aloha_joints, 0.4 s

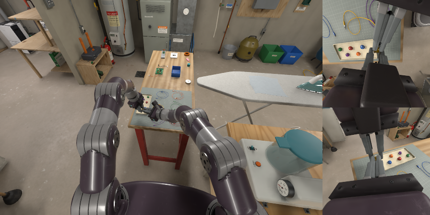R joints -24 61 33 50 122 43 17, 594 191 87, 42 83 -38, 91 -34 25, 5. L joints 9 54 18 59 19 44 -132, 608 222 81, 14 -20 -97, -92 33 -21, 18. Torso joints 771. Camera 22 11 792, 65 8 -75, 13 -99 0
[0.149, 0.949, 0.312, 1.022, 0.323, 0.767, -2.302, 0.20, -0.418, 1.061, 0.583, 0.875, 2.122, 0.759, 0.289, 0.05, 0.771]

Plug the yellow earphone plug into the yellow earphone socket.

[0.149, 0.949, 0.312, 1.022, 0.324, 0.768, -2.302, 0.00, -0.419, 1.064, 0.578, 0.873, 2.118, 0.756, 0.296, 0.25, 0.771]
